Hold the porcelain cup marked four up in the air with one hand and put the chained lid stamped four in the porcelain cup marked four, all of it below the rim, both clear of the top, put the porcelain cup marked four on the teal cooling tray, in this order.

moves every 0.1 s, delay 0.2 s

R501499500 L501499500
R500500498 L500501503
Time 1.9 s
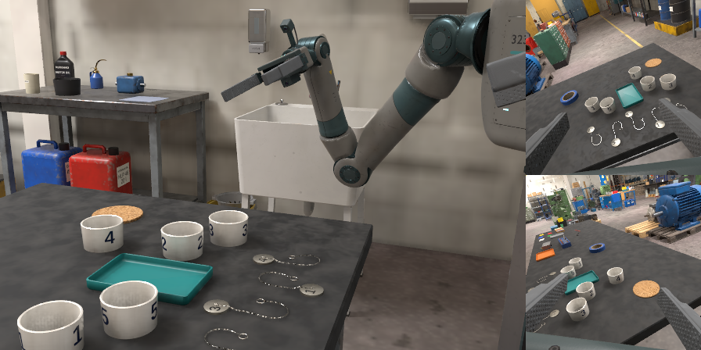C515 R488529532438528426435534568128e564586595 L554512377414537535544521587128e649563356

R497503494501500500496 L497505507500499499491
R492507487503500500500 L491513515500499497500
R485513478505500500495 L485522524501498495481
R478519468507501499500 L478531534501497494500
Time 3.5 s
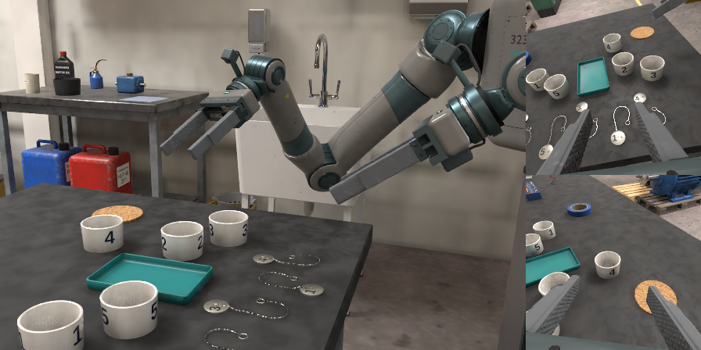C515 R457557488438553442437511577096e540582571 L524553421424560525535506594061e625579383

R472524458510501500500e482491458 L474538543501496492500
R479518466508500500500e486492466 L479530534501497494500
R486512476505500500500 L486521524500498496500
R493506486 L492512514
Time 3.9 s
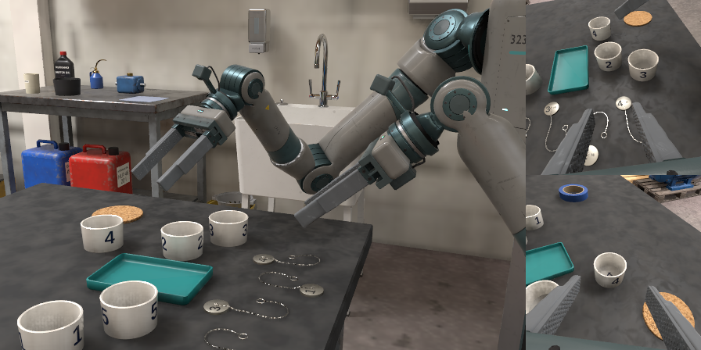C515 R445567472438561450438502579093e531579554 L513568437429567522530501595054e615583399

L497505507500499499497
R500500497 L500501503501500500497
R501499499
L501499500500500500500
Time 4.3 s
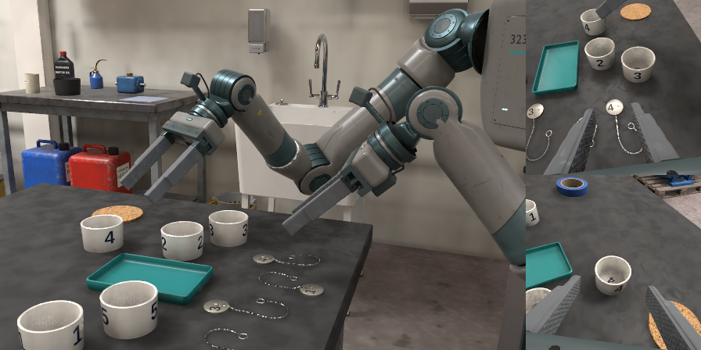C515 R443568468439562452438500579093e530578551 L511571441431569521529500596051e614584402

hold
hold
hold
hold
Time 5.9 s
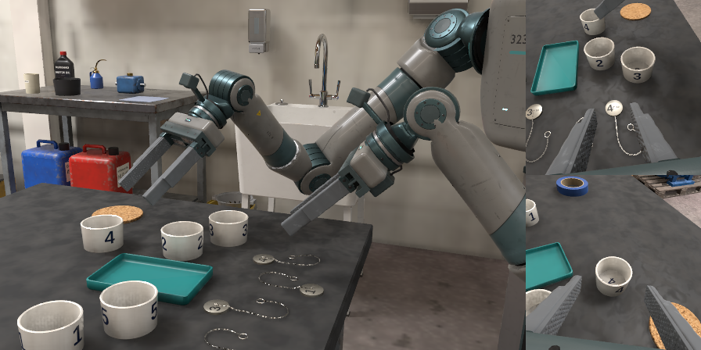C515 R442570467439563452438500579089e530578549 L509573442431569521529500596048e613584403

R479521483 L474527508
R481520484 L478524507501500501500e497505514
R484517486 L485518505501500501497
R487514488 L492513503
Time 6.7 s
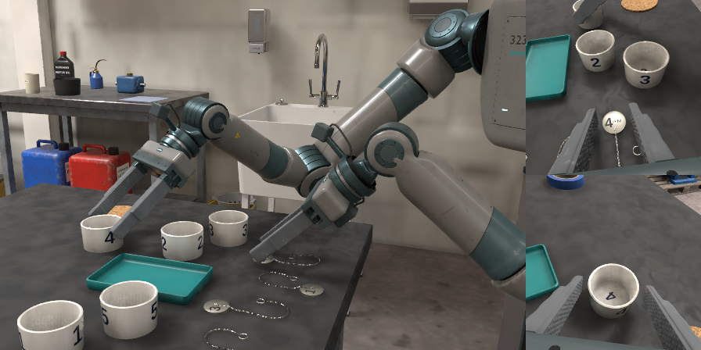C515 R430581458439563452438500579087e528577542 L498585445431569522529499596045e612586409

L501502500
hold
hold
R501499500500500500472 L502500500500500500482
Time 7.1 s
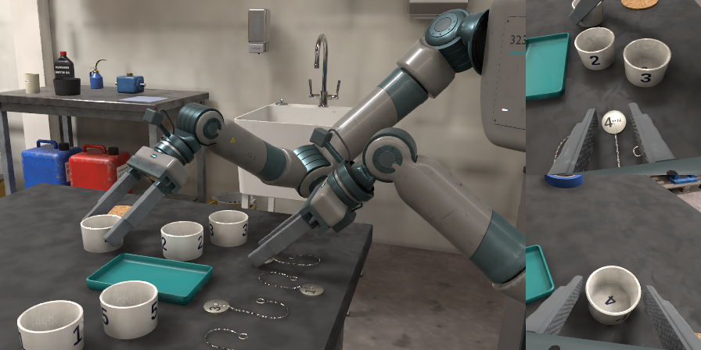C515 R428583457439563452438500579087e528576540 L498587445430568522529500596045e613586409

hold
hold
hold
L501500500
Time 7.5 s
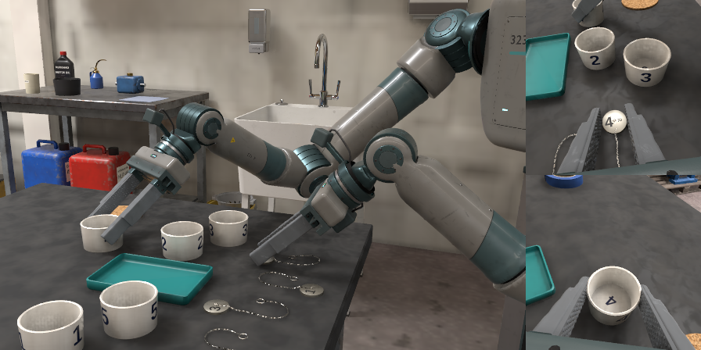C515 R428583457439563452438500579068e528576540 L498587445430568521529500596034e613586409

L501500500500500499493
hold
L501500500500500500504
hold
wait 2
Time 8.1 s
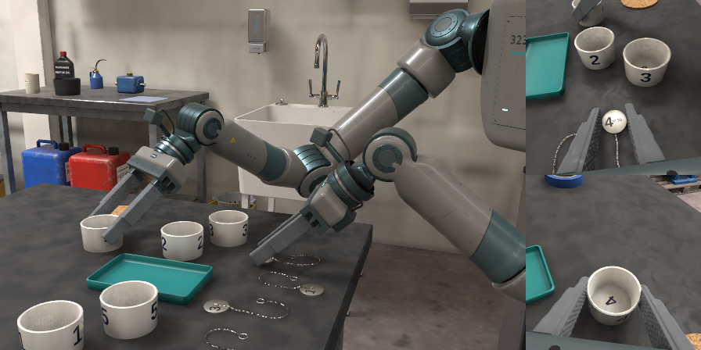C515 R428583457439563452438500579068e528576540 L498587445430569521529500596034e613586409

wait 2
R501495500 L501496500
R501491500 L501491500
R502482499 L501480500
R504473499 L501468499500502500500
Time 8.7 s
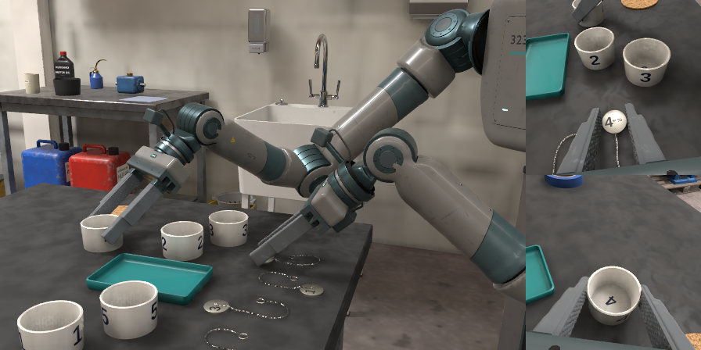C515 R428583457439563452438500579068e528576540 L498587445430569521529500596034e613586409

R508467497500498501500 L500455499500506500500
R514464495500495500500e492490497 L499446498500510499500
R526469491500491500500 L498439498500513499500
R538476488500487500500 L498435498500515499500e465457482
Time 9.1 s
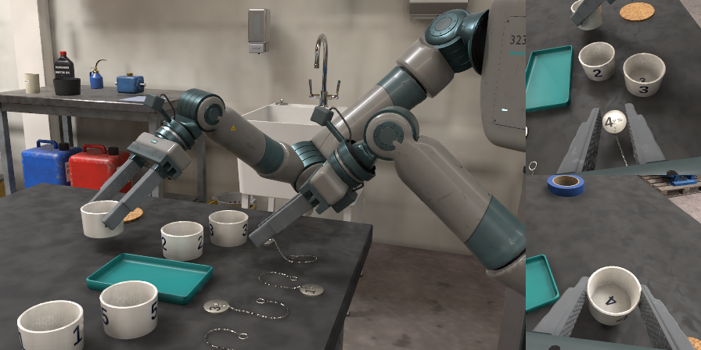C515 R430574456439562451437500577068e525573540 L497574445432569525534500594034e607580405

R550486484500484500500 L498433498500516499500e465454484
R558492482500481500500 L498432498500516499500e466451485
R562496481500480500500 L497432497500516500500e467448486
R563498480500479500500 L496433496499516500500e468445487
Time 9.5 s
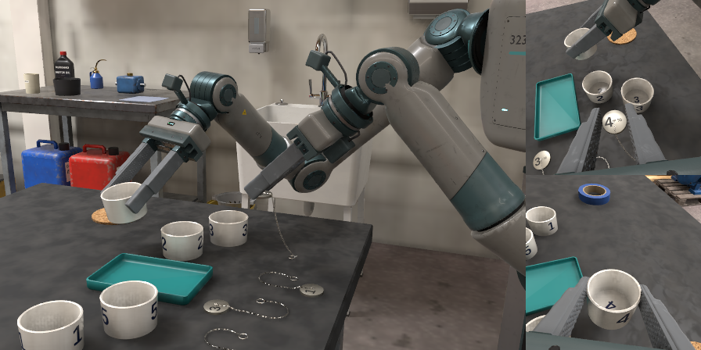C515 R441568452446563443427500569068e525573541 L496556444437570534547500588034e598570401

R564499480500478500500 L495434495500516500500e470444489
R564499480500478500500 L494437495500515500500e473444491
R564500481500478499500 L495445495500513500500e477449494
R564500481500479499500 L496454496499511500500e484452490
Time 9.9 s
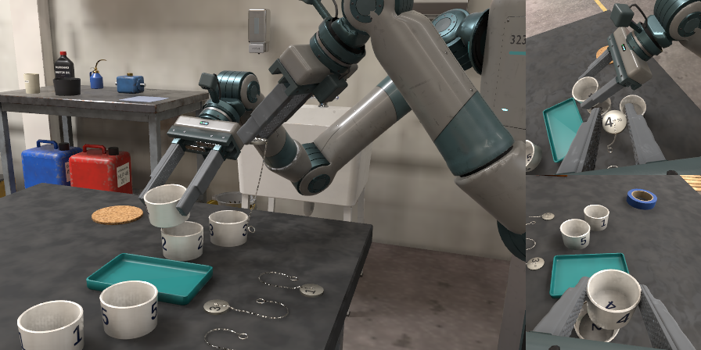C515 R461568446460562433413499550068e528576545 L494535443445570545563500578034e588552397

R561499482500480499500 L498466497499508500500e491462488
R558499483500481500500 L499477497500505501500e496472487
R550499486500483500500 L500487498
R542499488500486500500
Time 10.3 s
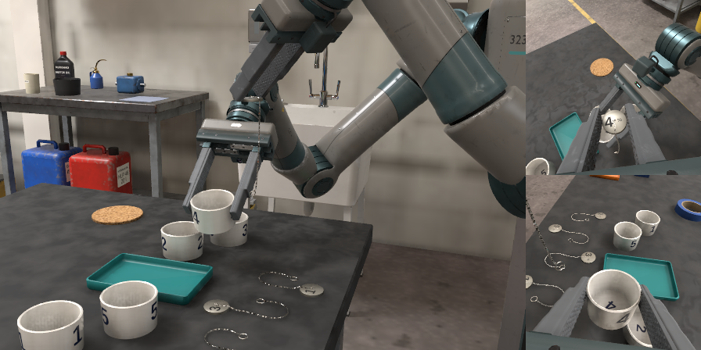C515 R483568439479563425404500527068e530579546 L492520442451571551572500569034e581534393

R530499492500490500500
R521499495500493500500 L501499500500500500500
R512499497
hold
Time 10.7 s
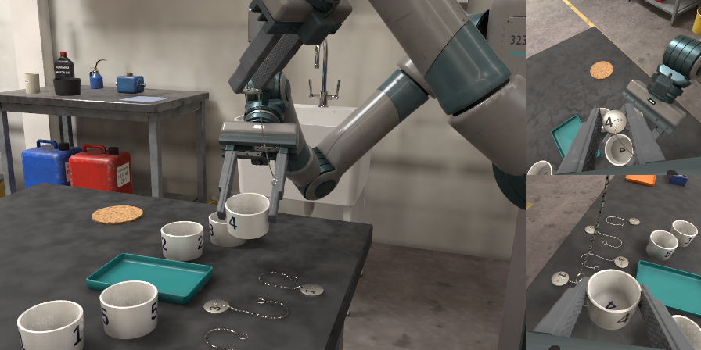C515 R494568436488563423401499514068e531580546 L492518442451570552573500569034e581533392

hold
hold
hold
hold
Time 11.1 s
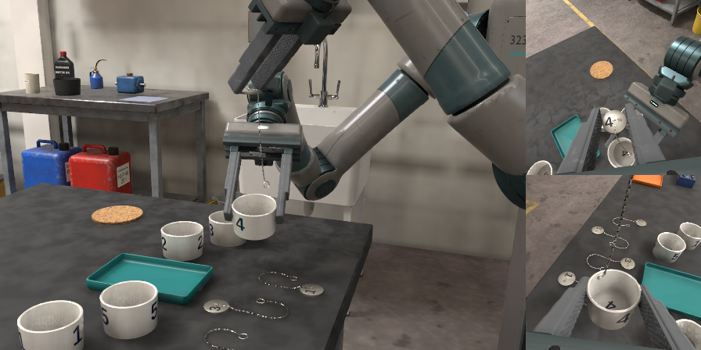C515 R496568435490563423401500512068e531580546 L492518441451570552573500569034e581532392

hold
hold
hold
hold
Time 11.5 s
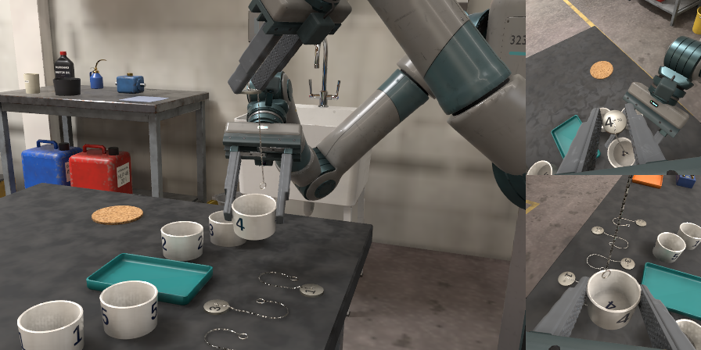C515 R495568435490563423401500512068e531580546 L492518441451570552573500569034e581532392

hold
hold
hold
hold
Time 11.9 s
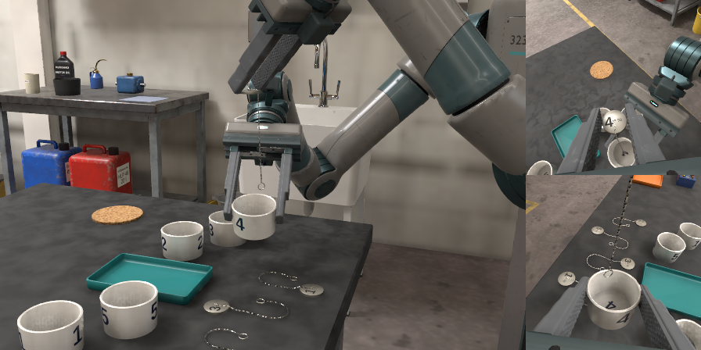C515 R495568435490563423401500512068e531580546 L492518441451570552573500569034e581532392

hold
hold
hold
hold
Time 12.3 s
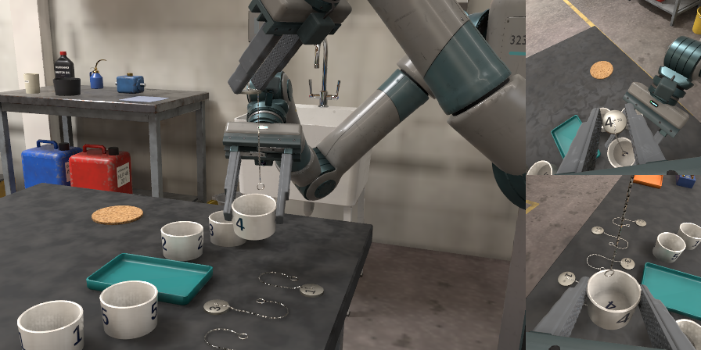C515 R495568435490563423401500512068e531580546 L492518441451570552573500569034e581533392

hold
hold
hold
hold
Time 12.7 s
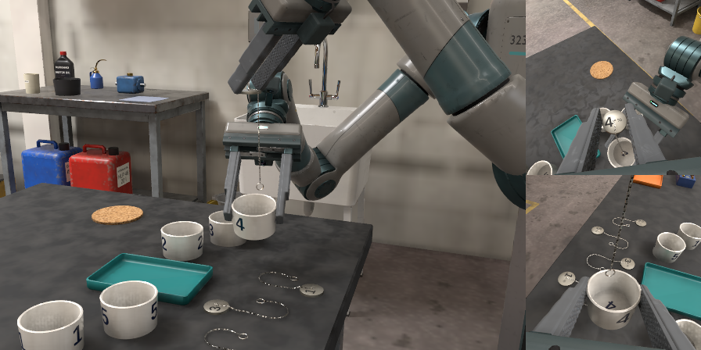C515 R495568435490563423401500512068e531580546 L492518441451570552573500569034e581533392

hold
hold
hold
hold
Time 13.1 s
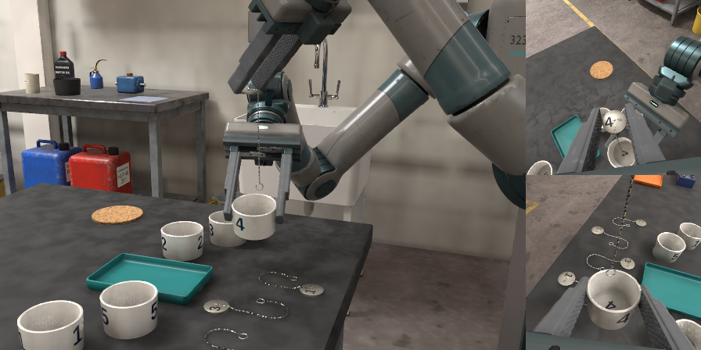C515 R495568435490563423401500512068e531580546 L492518441451570552573500569034e581533392

hold
hold
hold
hold
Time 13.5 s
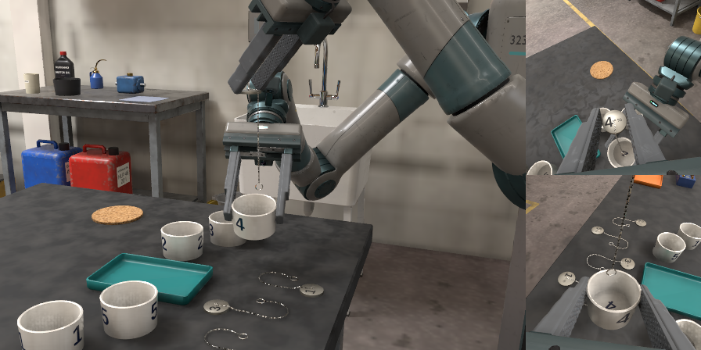C515 R495568435490563423401500512068e531580546 L492518441451570552573500569034e581532392

hold
hold
hold
hold
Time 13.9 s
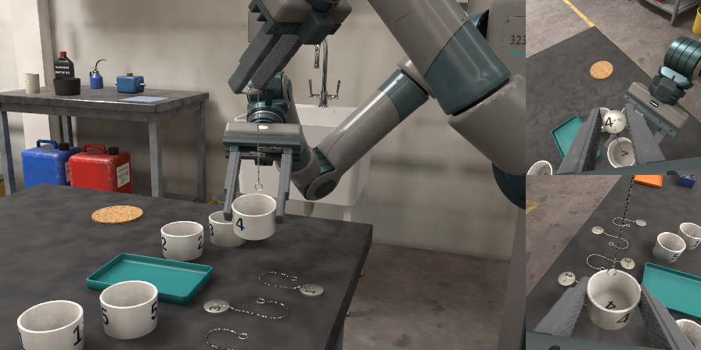C515 R495568435490563423401500512068e531580546 L492518441451570552573500569034e581533392

hold
hold
hold
hold
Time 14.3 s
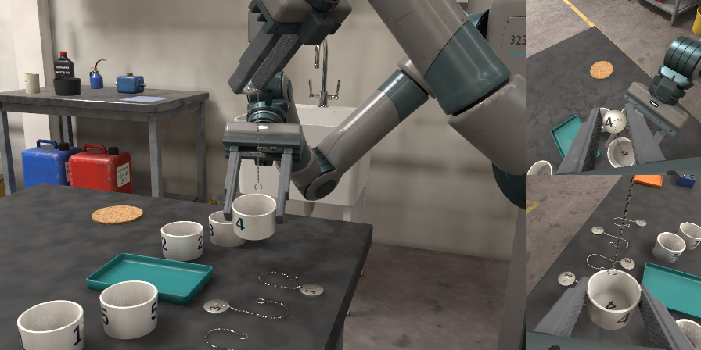C515 R495568435490563423401500512068e531580546 L492518441451570552573500569034e581533392

hold
hold
hold
hold
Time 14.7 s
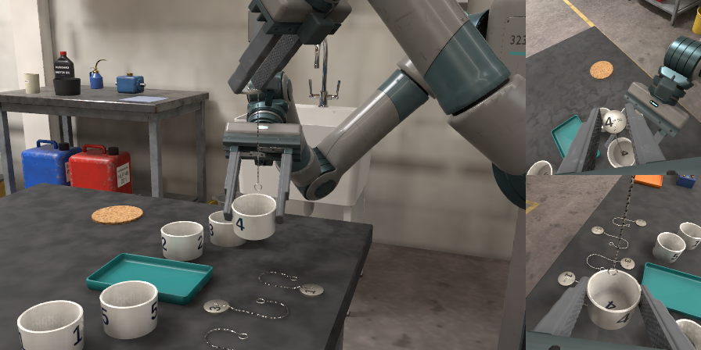C515 R495568435490563423401500512068e531580546 L492518441451570552573500569034e581533392

hold
hold
hold
hold
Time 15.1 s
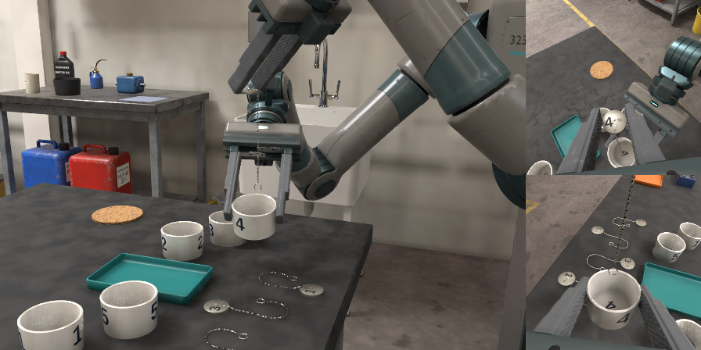C515 R495568435490563423401500512068e531580546 L492518441451570552573500569034e581533392

hold
hold
hold
hold
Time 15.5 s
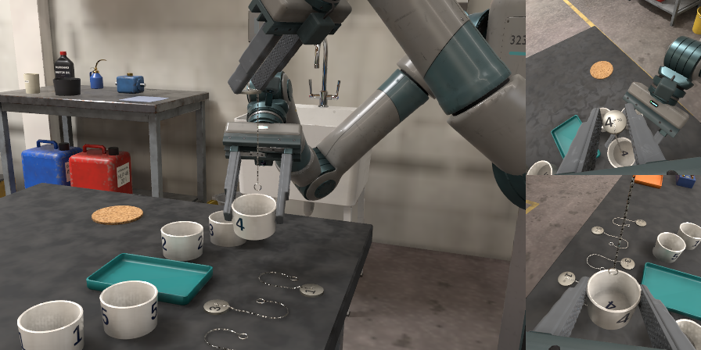C515 R495568435490563423401500512068e531580546 L492518441451570552573500569034e581533392

hold
hold
hold
hold
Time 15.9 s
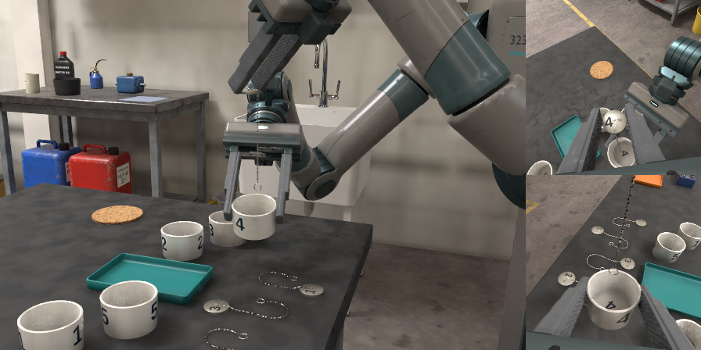C515 R495568435490563423401500512068e531580546 L492518441451570552573500569034e581533392

hold
hold
hold
hold
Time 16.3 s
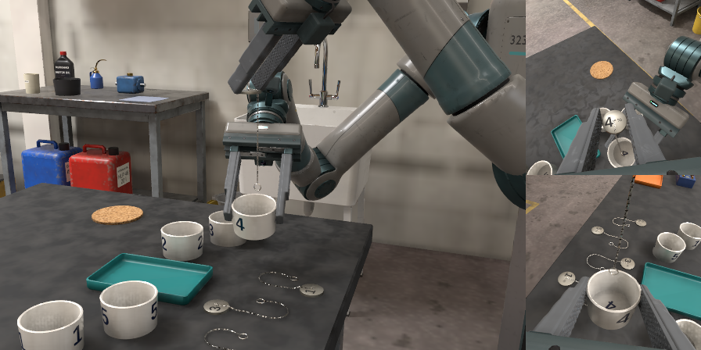C515 R495568435490563423401500512068e531580546 L492518441451570552573500569034e581533392

hold
hold
hold
hold
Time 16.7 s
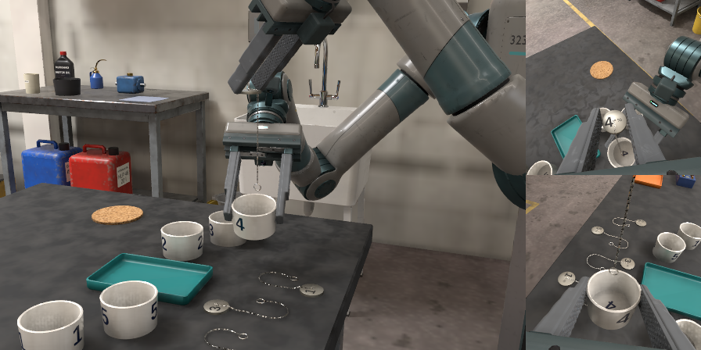C515 R495568435490563423401500512068e531580546 L492518441451570552573500569034e581533392

hold
hold
hold
hold
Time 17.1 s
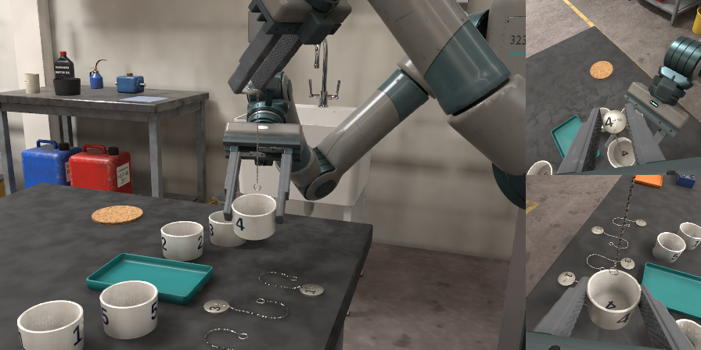C515 R495568435490563423401500512068e531580546 L492518441451570552573500569034e581533392

hold
hold
hold
hold
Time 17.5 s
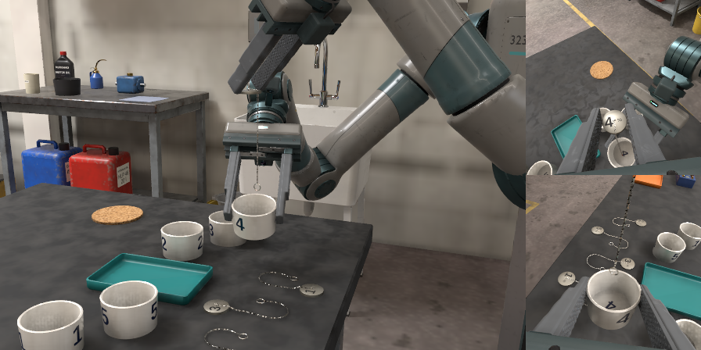C515 R495568435490563423401500512068e531580546 L492518441451570552573500569034e581533392

hold
hold
hold
hold
